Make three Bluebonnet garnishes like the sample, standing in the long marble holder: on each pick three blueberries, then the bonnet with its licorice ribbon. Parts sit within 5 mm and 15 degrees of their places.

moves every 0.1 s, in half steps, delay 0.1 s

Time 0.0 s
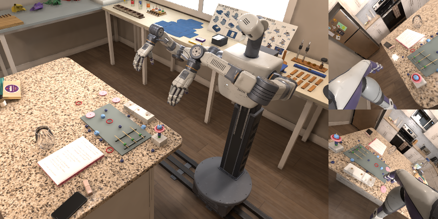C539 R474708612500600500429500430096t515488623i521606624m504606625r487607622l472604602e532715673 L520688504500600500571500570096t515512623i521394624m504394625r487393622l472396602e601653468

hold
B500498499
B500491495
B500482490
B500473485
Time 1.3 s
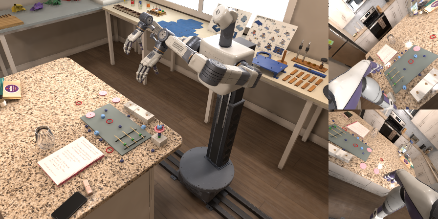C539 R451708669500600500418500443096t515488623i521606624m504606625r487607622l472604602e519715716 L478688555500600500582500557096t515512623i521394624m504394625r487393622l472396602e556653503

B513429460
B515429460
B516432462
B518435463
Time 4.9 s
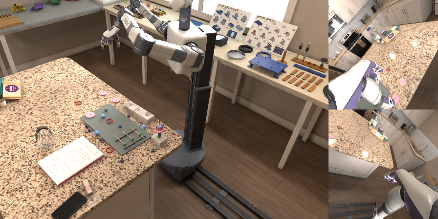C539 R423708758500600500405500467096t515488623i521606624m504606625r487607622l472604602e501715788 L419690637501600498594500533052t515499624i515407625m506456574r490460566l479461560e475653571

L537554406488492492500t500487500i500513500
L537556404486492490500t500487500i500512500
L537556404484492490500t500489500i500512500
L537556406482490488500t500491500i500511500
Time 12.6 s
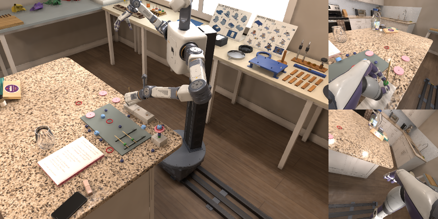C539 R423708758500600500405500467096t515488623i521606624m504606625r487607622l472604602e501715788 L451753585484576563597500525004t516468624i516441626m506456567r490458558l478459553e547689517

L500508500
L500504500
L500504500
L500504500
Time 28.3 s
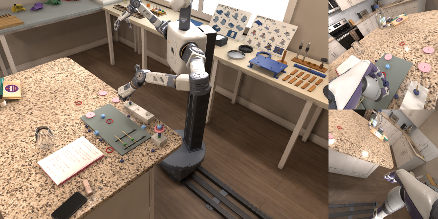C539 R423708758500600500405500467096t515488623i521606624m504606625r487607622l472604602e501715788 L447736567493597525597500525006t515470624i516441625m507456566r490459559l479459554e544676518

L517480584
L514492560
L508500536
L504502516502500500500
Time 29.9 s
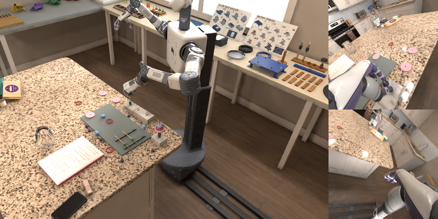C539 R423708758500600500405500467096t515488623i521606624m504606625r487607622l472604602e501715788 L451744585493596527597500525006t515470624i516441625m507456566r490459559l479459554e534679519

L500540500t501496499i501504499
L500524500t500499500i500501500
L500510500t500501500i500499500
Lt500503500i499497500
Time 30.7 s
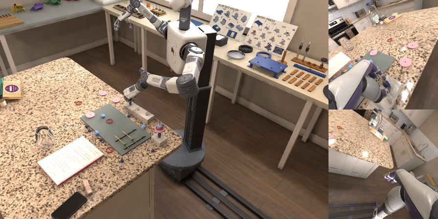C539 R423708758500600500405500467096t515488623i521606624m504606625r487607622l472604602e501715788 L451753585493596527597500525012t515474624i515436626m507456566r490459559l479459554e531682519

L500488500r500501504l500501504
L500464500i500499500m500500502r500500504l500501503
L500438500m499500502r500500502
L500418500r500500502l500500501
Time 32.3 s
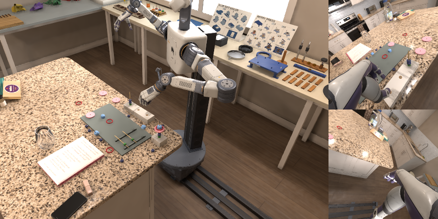C539 R423708758500600500405500467096t515488623i521606624m504606625r487607622l472604602e501715788 L479742561489596525593501537016t515475624i515431626m506456574r491460566l478461559e585693526

L582546433498486498500e603526581
L578550436498488498500e590518579
L572556442498490498500e576514572
L562560452500492498500
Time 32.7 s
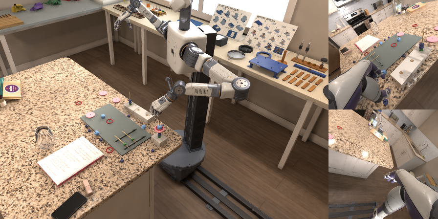C539 R423708758500600500405500467096t515488623i521606624m504606625r487607622l472604602e501715788 L495751548488596523589500545016t515475624i515431626m506456574r491460566l478461559e606699542

L544556470500494500500
L524546486500496500500e508482508
L508532498e498480494
hold
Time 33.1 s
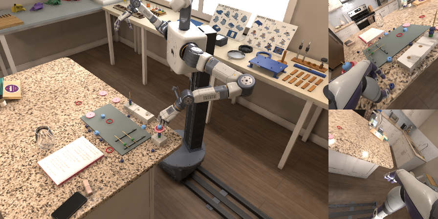C539 R423708758500600500405500467096t515488623i521606624m504606625r487607622l472604602e501715788 L505761541487596523587500549016t515475624i515431626m506456574r491460566l478461559e613698550

hold
hold
L496512508
L494524514
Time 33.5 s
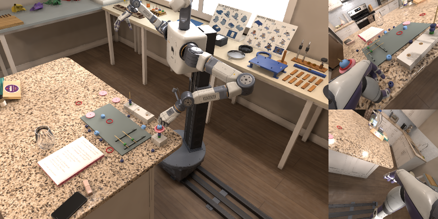C539 R423708758500600500405500467096t515488623i521606624m504606625r487607622l472604602e501715788 L505763542487597523587500549016t515475624i515431626m506456574r491460566l478461559e613696549

L492530514
L494526508t500496500i500506500
L498516504
L500508502t500496500i500506499
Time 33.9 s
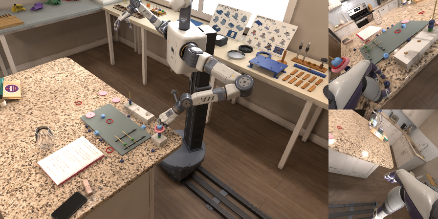C539 R423708758500600500405500467096t515488623i521606624m504606625r487607622l472604602e501715788 L504768544487597523587500549015t515474624i516432626m506456574r491460566l478461559e611698547

Lt500496500i500506499
Li500505500
Lt500496500
Lt500498499i500502499
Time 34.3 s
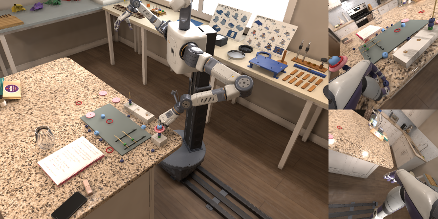C539 R423708758500600500405500467096t515488623i521606624m504606625r487607622l472604602e501715788 L504769544487597523587500549007t515470624i515439625m506457574r491460566l478461559e611699547

Lt501495498i501504498m500500497r499500498l501500498
L500490500r500500497
L498470502t501493499i501506499m500500497r500500497l501500497
L490444508500504500500t500494499m500500497r500500497e504488500
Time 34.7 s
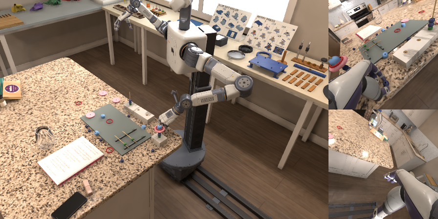C539 R423708758500600500405500467096t515488623i521606624m504606625r487607622l472604602e501715788 L503769544487597523587500549006t515469624i516440625m506456572r490460564l479461558e611699547

L476424518500510500500m500500497r500500497l500500498e492488488
L458416534500516500500m500500497r500499498l500499498e472488468
L442420546500520500500e448488448
L430430554500522500500e426490434
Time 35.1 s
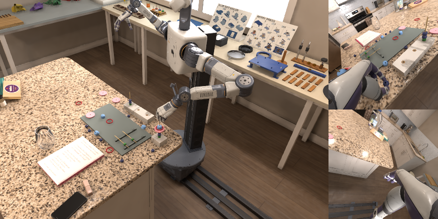C539 R423708758500600500405500467096t515488623i521606624m504606625r487607622l472604602e501715788 L500756547488597523590500544005t515469624i516440626m506456568r490460561l479460555e609696545

L424438558500524500500m500500499r499499499l500500499e410484425
L420446561500526500500e394476423
L418452565500526500500e380468427
L416454567500526500500e370462435
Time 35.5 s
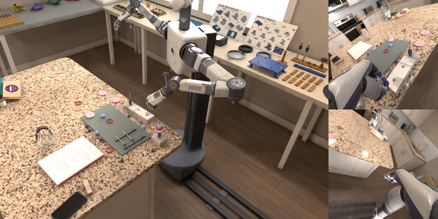C539 R423708758500600500405500467096t515488623i521606624m504606625r487607622l472604602e501715788 L485743558492597524596500529005t515469624i516440626m506456567r490459560l479460554e593693531

L414460567502526500500
L414464567502524500500
L414468569500522500500
L418474567500520500500e368452485
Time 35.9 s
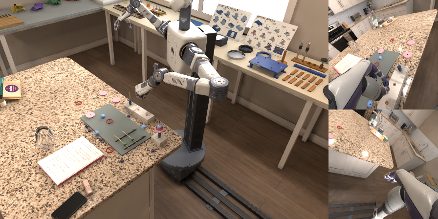C539 R423708758500600500405500467096t515488623i521606624m504606625r487607622l472604602e501715788 L469735571497597526599500512005t515469624i516440626m506456567r490459559l478460553e567685520

L424482562500516502500e378456499
L438490548500512502500
L456496536500508502500
L474500520t502494499r500499499
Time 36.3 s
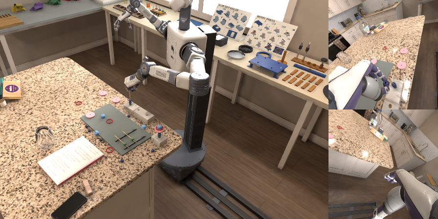C539 R423708758500600500405500467096t515488623i521606624m504606625r487607622l472604602e501715788 L454731583500597525600500501005t515469624i516440626m506456567r490459559l478460553e543677518

L490502508
L498500502
hold
L500500500
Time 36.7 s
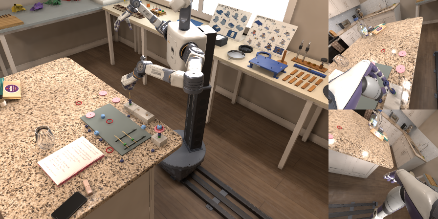C539 R423708758500600500405500467096t515488623i521606624m504606625r487607622l472604602e501715788 L451731585500597526600500499005t516469624i516440626m506456567r490458559l478460553e538676518

L500502500
L500512496504500498500
L500524494506500498500
L500534494506500498500
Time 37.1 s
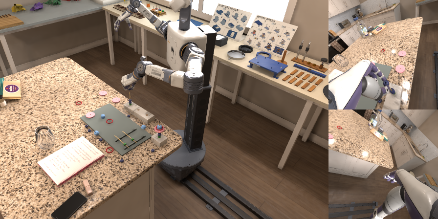C539 R423708758500600500405500467096t515488623i521606624m504606625r487607622l472604602e501715788 L451732585501596527600500499005t516469624i516440626m506456567r490458559l478460553e538676518

L500540498
L500552500
L500564500
L500560500
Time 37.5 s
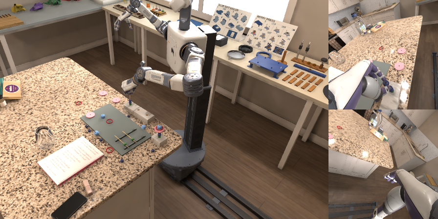C539 R423708758500600500405500467096t515488623i521606624m504606625r487607622l472604602e501715788 L451741585501596529600499499005t516469624i516440626m506456567r490458559l478460553e538679518

L500548500t500496499i500504498
L500528500t500499500i500501500
L500514500t500501500i500499500
Lt500503500i500497500
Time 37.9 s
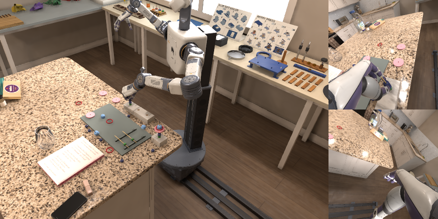C539 R423708758500600500405500467096t515488623i521606624m504606625r487607622l472604602e501715788 L451749585501596529600499499006t515469625i516440626m506456567r490458559l478460553e536683518

Lt500505500i499495500
L500500500t500506500i499493500m500500502r500500502l500501502
Lt500502500l501502503
Li500498500m500500502l501502503
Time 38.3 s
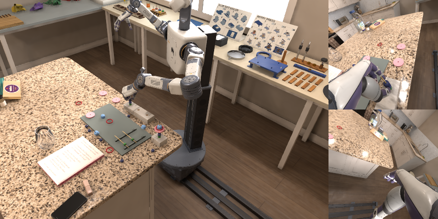C539 R423708758500600500405500467096t515488623i521606624m504606625r487607622l472604602e501715788 L451750585501596529600499499015t515475625i515434626m506456568r490458560l478460554e536683518

L500486500m500500502r500500502l501501502
L500460500m500500502l500500502e504480502
L500436500t500499500i500501500m500500502r500500502e508470502
L500426502m500500502r500500502
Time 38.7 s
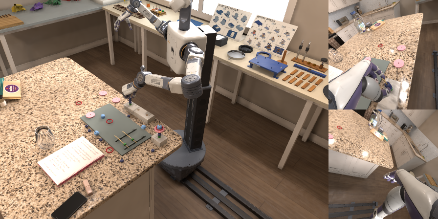C539 R423708758500600500405500467096t515488623i521606624m504606625r487607622l472604602e501715788 L450745585501596529600499499014t515474625i515432626m507456570r490458562l479462557e537682518

L498438486496498498500m500500502r500500502l500500501
L494462462490494496500m500500502
L490488432482488492500m500500502r500501501l500499501
L487504414474484490500m500500502r500501501
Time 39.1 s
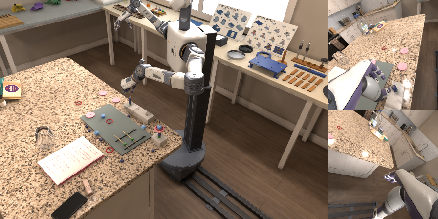C539 R423708758500600500405500467096t515488623i521606624m504606625r487607622l472604602e501715788 L450735580502597525600498502013t515473625i515433626m507457572r490458564l478462559e539677518

L487514408468480488500
L487518414466480486500r500501501
L488520422464478486500e474482504
L488520426464478486500
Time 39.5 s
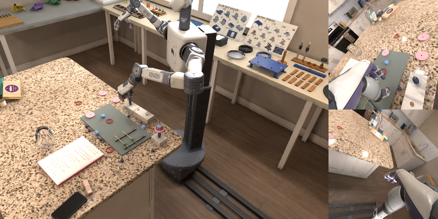C539 R423708758500600500405500467096t515488623i521606624m504606625r487607622l472604602e501715788 L448737562508599506598491516013t515473625i515433626m507457574r490460566l478461559e538676518

L488522428464478488500
L490522432464478488500
L490524432464478488500
L490524434464478486500
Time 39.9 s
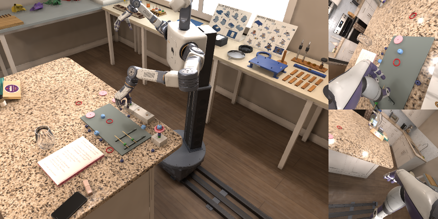C539 R423708758500600500405500467096t515488623i521606624m504606625r487607622l472604602e501715788 L447741548518597484594488533013t515473625i515433626m507457574r490460566l478461559e532674520

L490526434466480486500
L492526434466480486500
L492528432464478488500e448496518
L494532430464478488500
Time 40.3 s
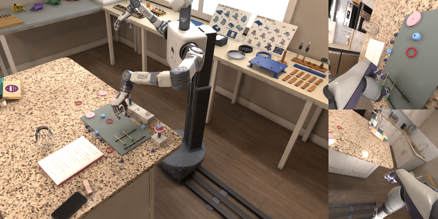C539 R423708758500600500405500467096t515488623i521606624m504606625r487607622l472604602e501715788 L446746534530589467587489548013t515473625i515433626m507457574r490460566l478461559e523673522

L494536426464478488500
L496538422466480486500
L498542420468480488500
L502546420470482488500
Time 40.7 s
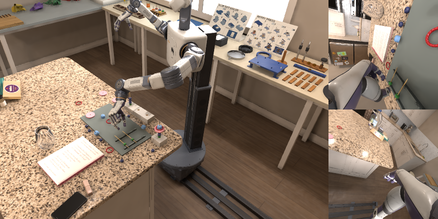C539 R423708758500600500405500467096t515488623i521606624m504606625r487607622l472604602e501715788 L445752519544577453578494563013t515473625i515433626m507457574r490460566l478461559e512675526

L506546432476486490500e474542510
L508540452482490494500e488542504
L510528474490496498500
L506512488
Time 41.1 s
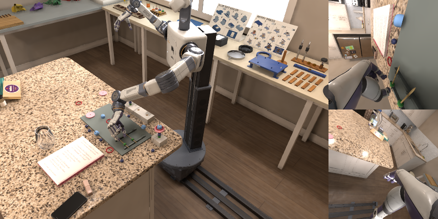C539 R423708758500600500405500467096t515488623i521606624m504606625r487607622l472604602e501715788 L447760507553566447571499570013t515473625i515433626m507457574r490460566l478461559e507682528

L502502498498500500500
hold
hold
L506516492
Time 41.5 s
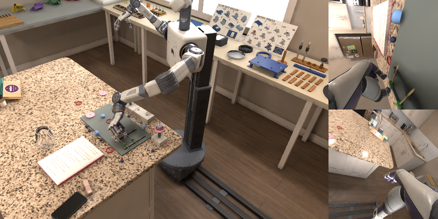C539 R423708758500600500405500467096t515488623i521606624m504606625r487607622l472604602e501715788 L448761506553565446571500570013t515473625i515433626m507457574r490460566l478461559e506683528

L514528486
L518532482
L516522484t499494500i500506500
L510514490
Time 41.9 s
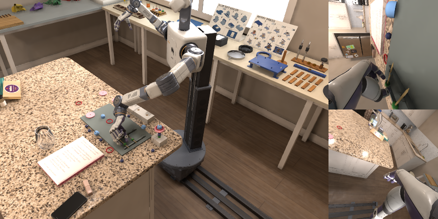C539 R423708758500600500405500467096t515488623i521606624m504606625r487607622l472604602e501715788 L450766503553565446571500570013t515473625i515433626m507457574r490460566l478461559e507685527

Lt500495500i501507500
L500502498t500495500i501507500
Lt500497500i500502500
Lt501495498i501505498m500500499r500500499
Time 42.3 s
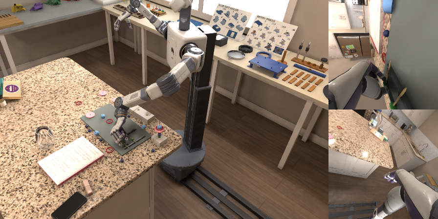C539 R423708758500600500405500467096t515488623i521606624m504606625r487607622l472604602e501715788 L451767503553565446571500570004t514468625i516440627m507457574r490460566l478461559e508686527

Lt501494497i501507497m500500497r500500497l501500498
Lt501492498i501509498
L500492500i501508498m500500497r500500497l501500497
L500478502m500500497r500500497
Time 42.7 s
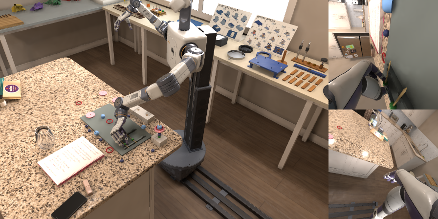C539 R423708758500600500405500467096t515488623i521606624m504606625r487607622l472604602e501715788 L451767502553565446571500570003t514467624i516441626m507456571r490460563l479461557e508686527

L502460506506502504500m500500497l500500498
L506444516514504508500
L510436530524506512500m500500497r500499498l500499498
L514436546530508516500
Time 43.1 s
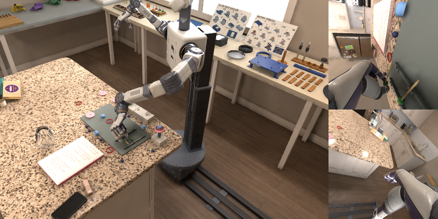C539 R423708758500600500405500467096t515488623i521606624m504606625r487607622l472604602e501715788 L451759504550570449572499569003t514467625i516441626m507456568r490460561l479461555e512682525

L516446556536510518500
L516456560536510520500
L516466558538510520500
L516474556538510520500
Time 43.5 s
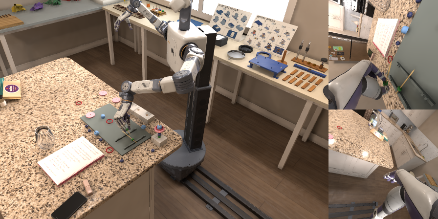C539 R423708758500600500405500467096t515488623i521606624m504606625r487607622l472604602e501715788 L454749516537586464578493563003t514467625i516441626m507456566r490459559l479460554e526677520

L516480554538510520500
L514482554536512520500
L516484552536512520500
L516486552536510518500
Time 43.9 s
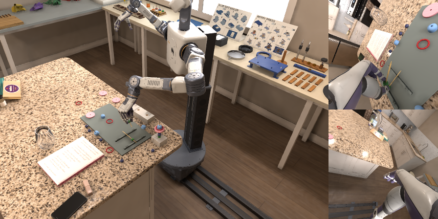C539 R423708758500600500405500467096t515488623i521606624m504606625r487607622l472604602e501715788 L456746527522596484583490555003t514467625i516441626m507456566r490459559l479460554e540678518

L516488552538510518500
L514492552538510520500
L514494550538510520500
L516496552538510520500
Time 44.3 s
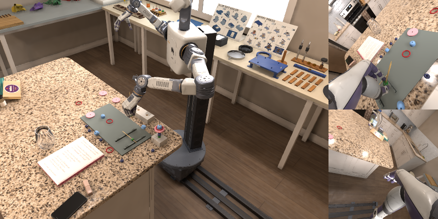C539 R423708758500600500405500467096t515488623i521606624m504606625r487607622l472604602e501715788 L458744539508599507588489546003t514467625i516441626m507456566r490459559l479460554e552681518

L516496554536512520500
L516498556536510520500
L516500558536510520500
L516504560538510520500
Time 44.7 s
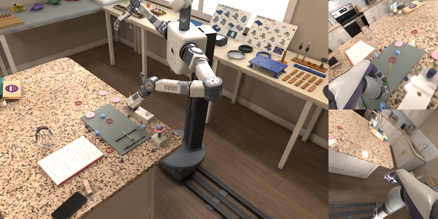C539 R423708758500600500405500467096t515488623i521606624m504606625r487607622l472604602e501715788 L460743550496595530592492537003t514467625i516441626m507456566r490459559l479460554e563685519

L518508564538512520500t502492498r500499499
L518512570538510520500
L518520570534510518500
L516532564530508516500
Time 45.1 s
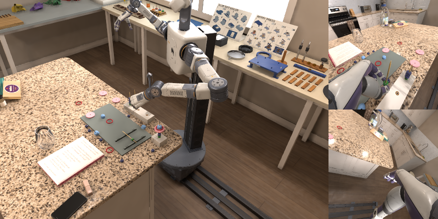C539 R423708758500600500405500467096t515488623i521606624m504606625r487607622l472604602e501715788 L463744564487584553596497529004t515467625i516441626m507456566r490458559l479460554e570688520

L510540548522506512500
L506542524
L502532508504502502500
L500516500
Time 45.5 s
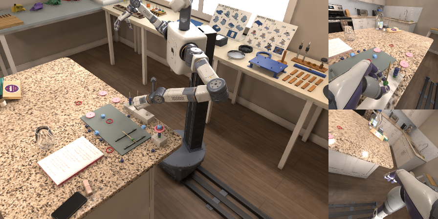C539 R423708758500600500405500467096t515488623i521606624m504606625r487607622l472604602e501715788 L465751572483576563597500525004t515467625i516441626m507456566r490458559l479460554e570689520

hold
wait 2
L500504500
L500510498500500498500
L500512498
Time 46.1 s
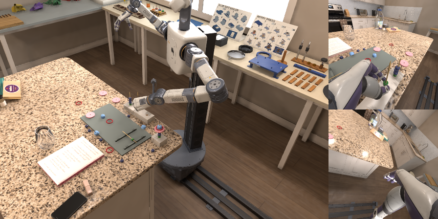C539 R423708758500600500405500467096t515488623i521606624m504606625r487607622l472604602e501715788 L465752572484576563597500525004t515467625i516441626m507456566r490458559l479460554e569689520

L500508500
L500504500
L500504500
L500504500
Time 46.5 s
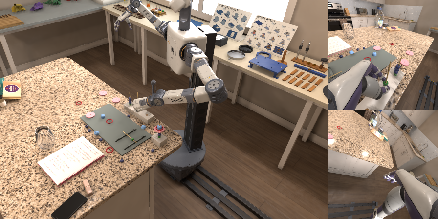C539 R423708758500600500405500467096t515488623i521606624m504606625r487607622l472604602e501715788 L465754572484576564597499525004t515467625i516441626m507456566r490458559l479460554e568689520

L500504500
L500504500
L500504500
L500504500
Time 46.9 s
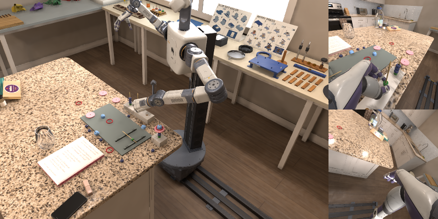C539 R423708758500600500405500467096t515488623i521606624m504606625r487607622l472604602e501715788 L465755572484576564597499525004t515467625i516441626m507456566r490458559l479460554e568689520

hold
L500504500
hold
L500504500
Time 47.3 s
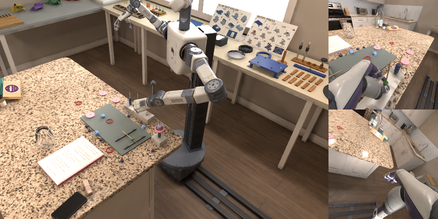C539 R423708758500600500405500467096t515488623i521606624m504606625r487607622l472604602e501715788 L465755572484576564597499525004t515467625i516441626m507456566r490458559l479460554e567689520

hold
hold
hold
L500508500
L500516500
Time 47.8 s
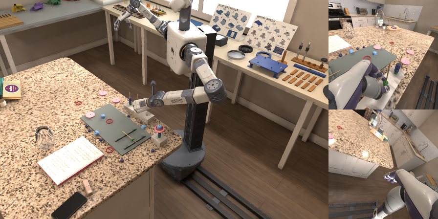C539 R423708758500600500405500467096t515488623i521606624m504606625r487607622l472604602e501715788 L465756572484576564597499525004t515467625i516441626m507456566r490458559l479460554e567689520

L500522500
L500520500t501494498i501505498
L500512500t500498500i500502500
L500506500t500501500i500499500
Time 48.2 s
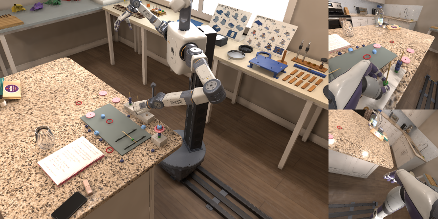C539 R423708758500600500405500467096t515488623i521606624m504606625r487607622l472604602e501715788 L465759572484576564597499525004t515467625i516441626m507456566r490458559l479460554e565689519

Lt500503500i500497500
Lt500505500i499495500
Lt500506499i499493499m500501503r500501503l500500502
Lt500503499i499496499m500502504r500502503l500500503
